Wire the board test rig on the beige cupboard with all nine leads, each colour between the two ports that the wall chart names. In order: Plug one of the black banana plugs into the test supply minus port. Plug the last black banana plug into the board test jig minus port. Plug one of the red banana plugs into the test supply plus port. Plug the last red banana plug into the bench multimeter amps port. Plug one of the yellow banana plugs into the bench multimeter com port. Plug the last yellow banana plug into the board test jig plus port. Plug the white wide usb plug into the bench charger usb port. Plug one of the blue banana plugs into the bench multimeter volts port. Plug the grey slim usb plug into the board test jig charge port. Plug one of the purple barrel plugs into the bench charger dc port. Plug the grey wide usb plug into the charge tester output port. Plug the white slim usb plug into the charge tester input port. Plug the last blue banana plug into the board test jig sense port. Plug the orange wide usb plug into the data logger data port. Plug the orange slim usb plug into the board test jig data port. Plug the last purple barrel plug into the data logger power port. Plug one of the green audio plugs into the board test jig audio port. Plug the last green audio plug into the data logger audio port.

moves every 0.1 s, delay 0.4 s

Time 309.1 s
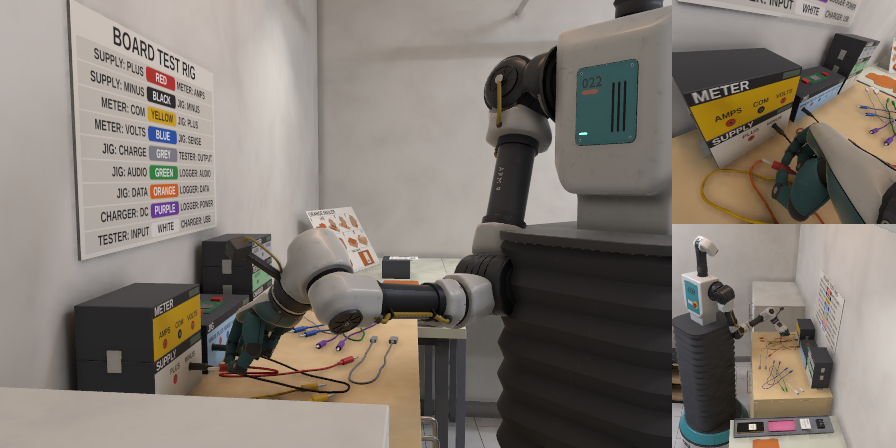C504 R461567447458590486468500595000t519535607i519555608m507545563r490543556l478541551e561539467

R496503500500514499500t500504498
Ri501496498
R500499500499503500500
hold
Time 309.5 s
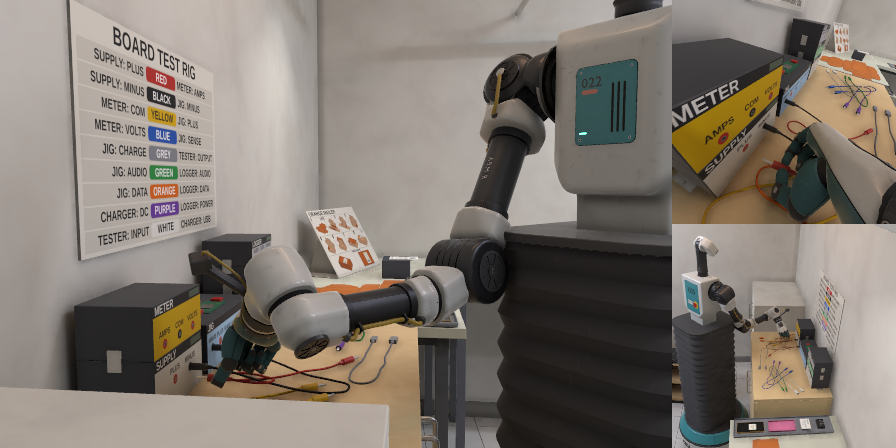C504 R457571447456590502504500600000t519535606i519555608m507545563r490543556l478541551e549532459

hold
hold
R494498500500500499500
R487497502500501498500
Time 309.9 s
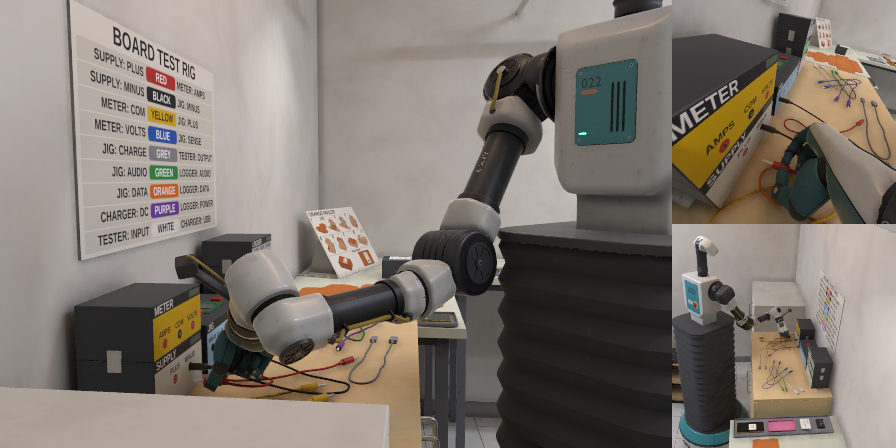C504 R456572448456590506514500599000t519535606i519556608m507545563r490543556l478541551e544528457

R482496503500501497500
R484497503500501498500
R488497502
R493497501
R497497500
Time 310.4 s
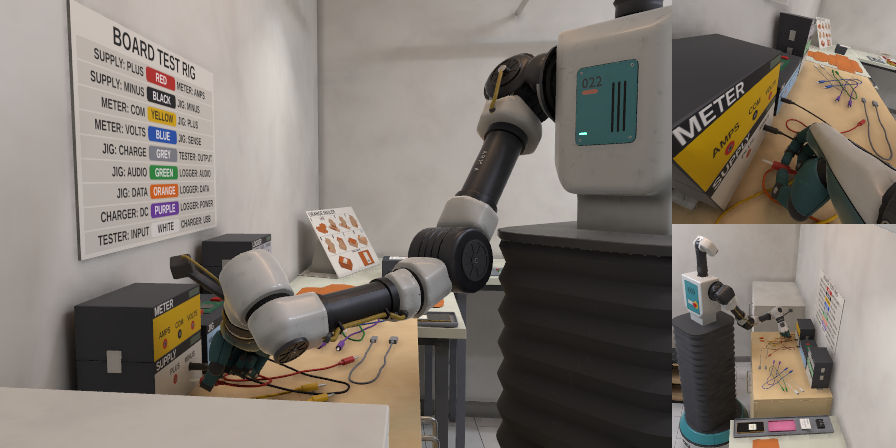C504 R453572448457590506514500599000t519535606i519555608m507545563r490543556l478541551e541526456

hold
hold
hold
Rt501506497i501493496m500500501r500500501
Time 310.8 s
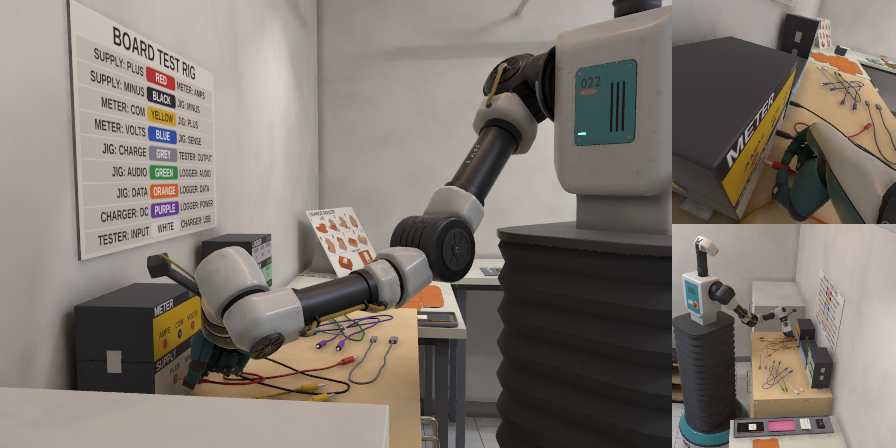C504 R448572449459591506515500599000t519535606i519556608m507545563r490543556l478541551e535523456

Rt501509496i501491494
Rm499500500r500500499
Rm500500499r500500499
R499499500
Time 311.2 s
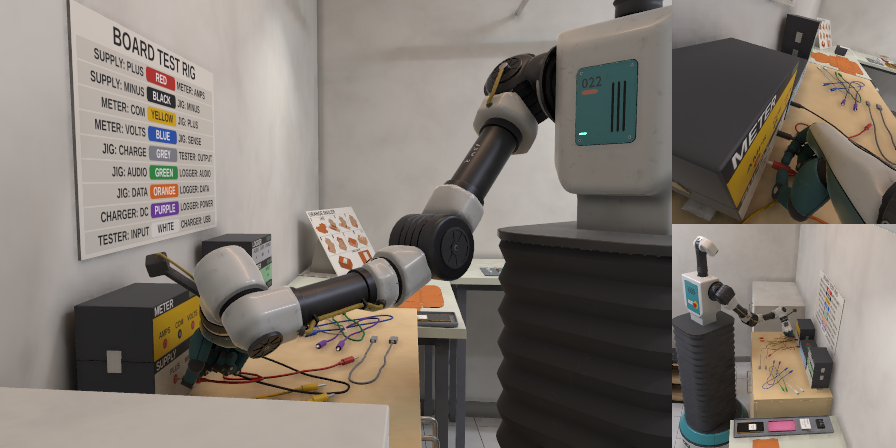C504 R448571449459591506515500599000t519535606i519556608m507545563r490543556l478541551e535522456

R498500501
R497499501t501510495i502490494
R496498501t502512494i503488493
R495498500t502514493i503486491
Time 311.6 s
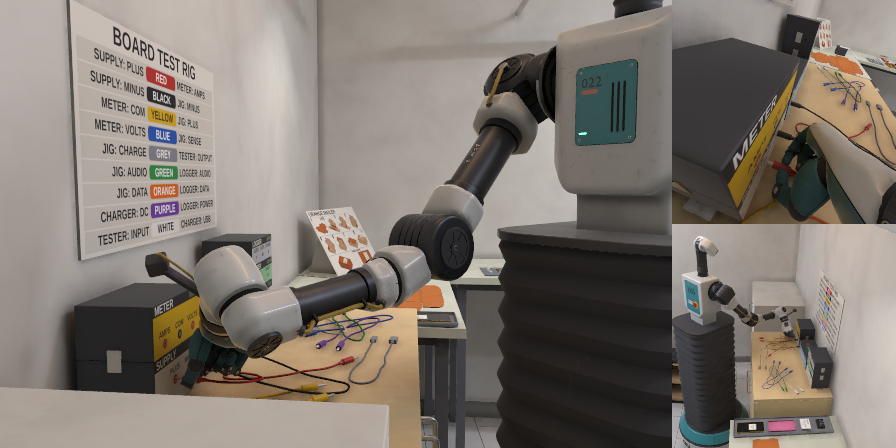C504 R448571449459591506515500599000t518535606i519555608m506545564r490543556l478541551e535522456

R494497500t503516492i504485490
R495497499t503517490i504483488
R495496499t503519489i504481487
R494496499
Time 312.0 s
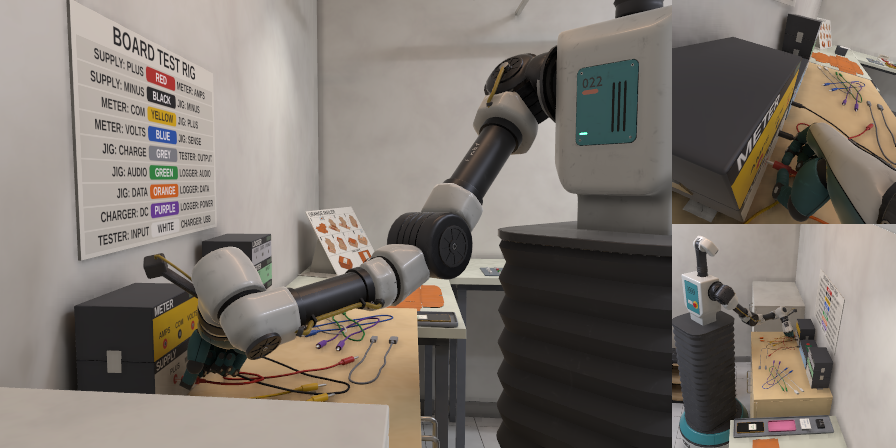C504 R447572449459591506515500599000t518536606i519555608m507545563r490543556l478541551e534521455

R494496499
R494497499i505481486
R494499499
R494498500
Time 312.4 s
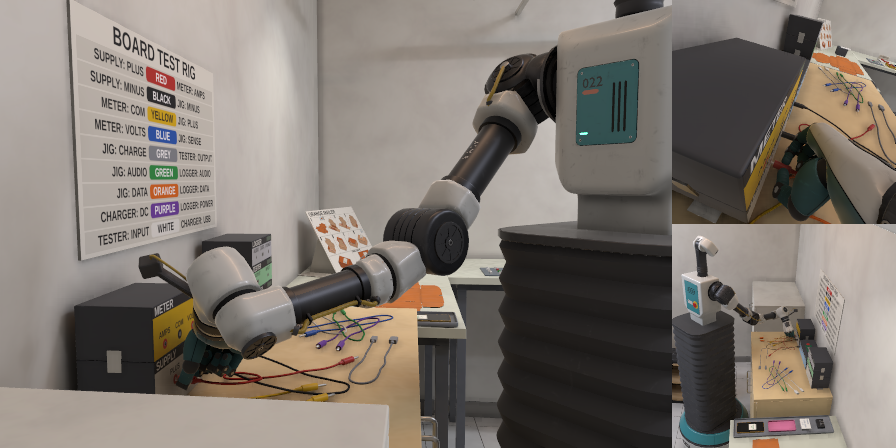C504 R446572449459591506515500599000t518536606i519556608m507545563r490543556l478541551e532520455

R494497500
hold
hold
hold
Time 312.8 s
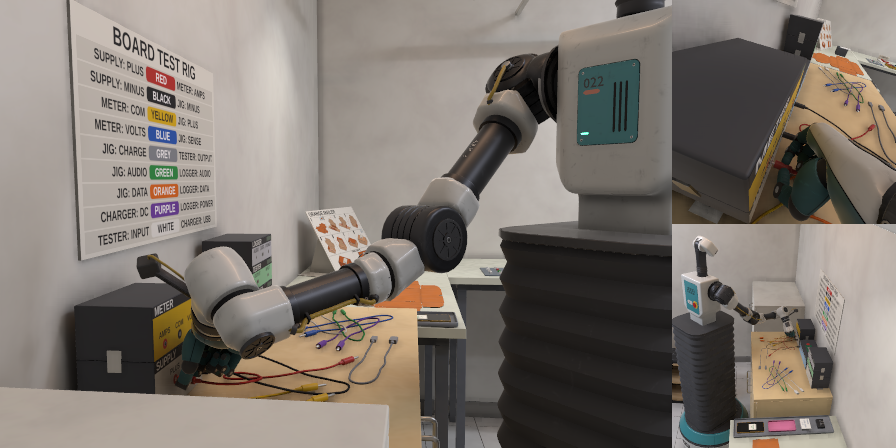C504 R445572449460591507515500599000t517537606i519556608m507545563r490543556l478541551e531519455

R494495500499500495500
R494493501498500492500
R495494501499500497500
R497497500501500506500
R498499500502500512500
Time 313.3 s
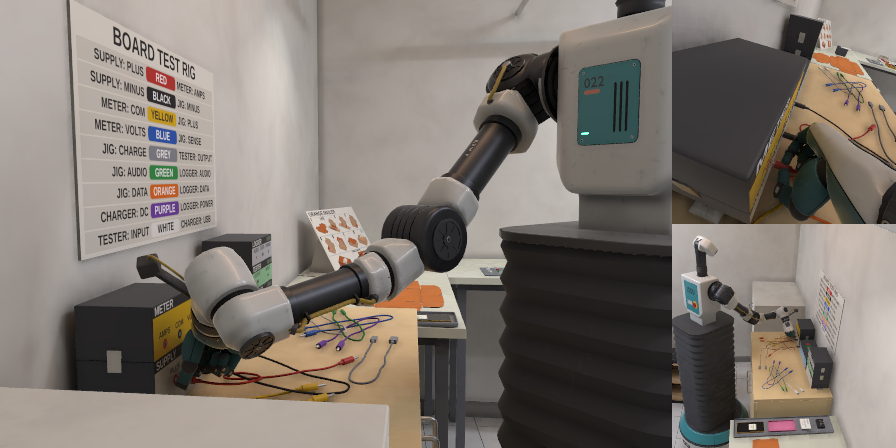C504 R445572449460591506515500599000t517537606i518556608m507545563r490543556l478541551e531519455

R498499500502500512500
R497497500500500502500
R496495500499500491500
R496495501498500492500
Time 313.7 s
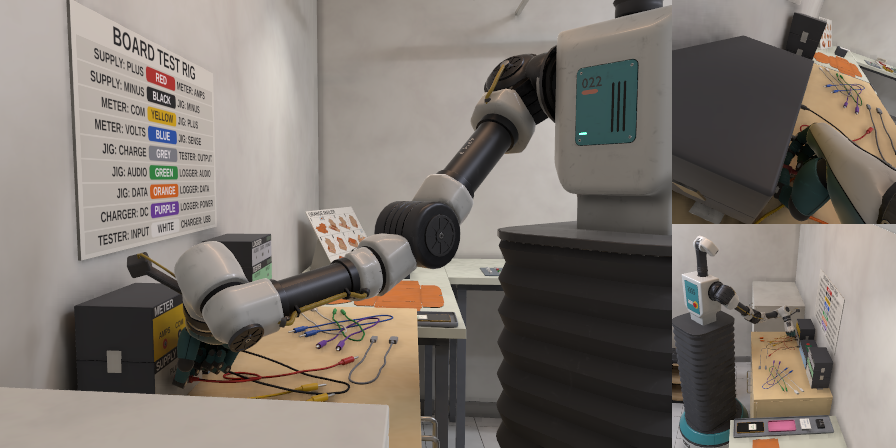C504 R444572449463593506515500599000t517537606i518556608m507545563r490543556l478541551e530518455

R496496500500500499500
R497497501500500504500
hold
hold
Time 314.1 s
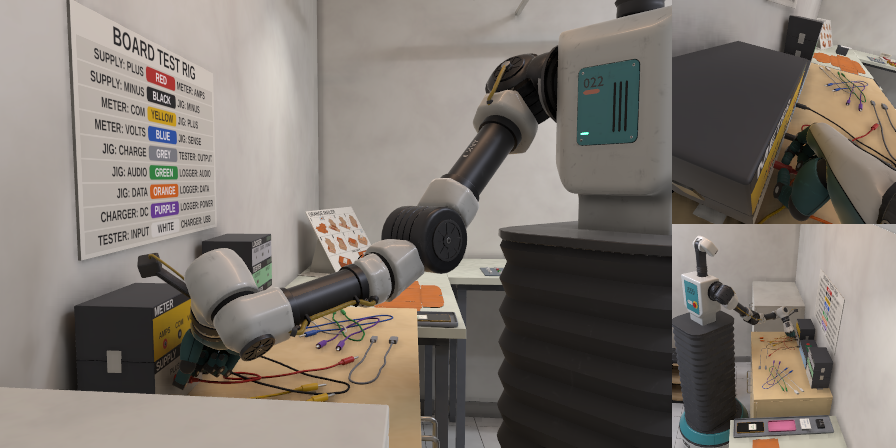C504 R444572449459591507515500599000t517537606i519556608m507545563r490543556l478541551e531518455

hold
R499497500t502510495i502489493
R501498499t500499500i500499500
R501498499t500498500i500502500
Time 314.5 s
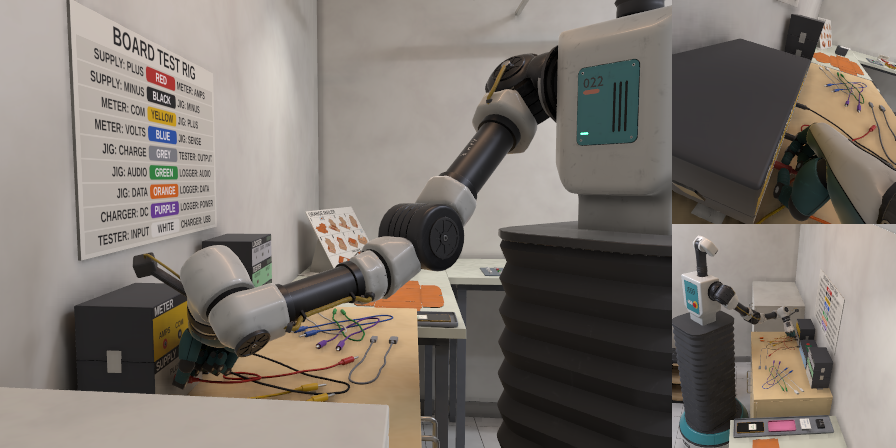C504 R444572449460591506515500599000t517537606i519556608m507545563r490543556l478541551e531518455

R501498499500500500500t500496500i497504499
R502498499t500495500i498507499m500499503r500499502l500499501
R503496499t500494500i498506499m500499506r500500504l501497503
R504492499t500499500i499503499r500499504l501498505
R505489499m499500506r500497504l501499503
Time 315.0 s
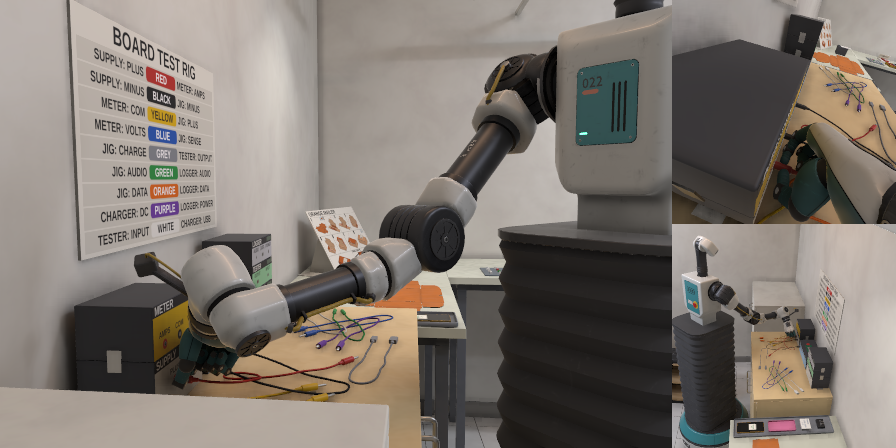C504 R444571449459591506516500599001t517535606i520557609m507545563r490543556l478541551e531519455

R508486499i500499500m499500505r500497504l500500502
R512485498m500500505r500499505l500500502
R520485497m500500502
R525487496500499500500m500500502r500500502l501500502
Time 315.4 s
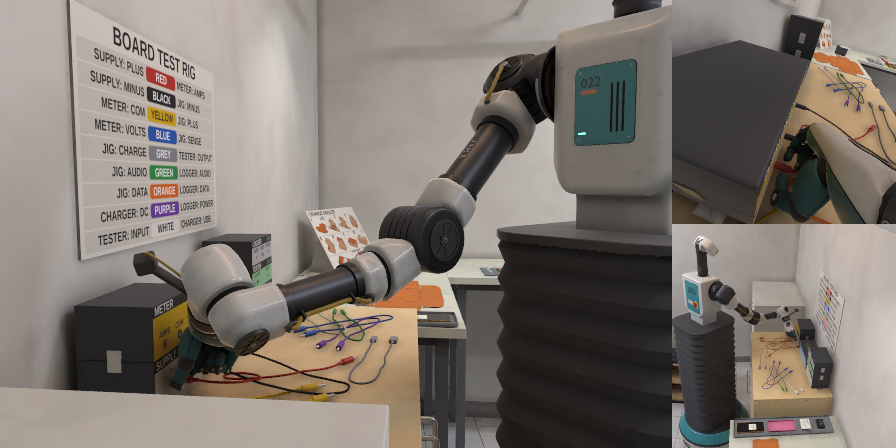C504 R444571449460591506516500599009t517529606i518563608m507544568r490542560l479539554e531519455

R523491497500493500500r500500501l501500502
R516494498500486501500
R511496499501478502500
R511496499500473502500l500500501
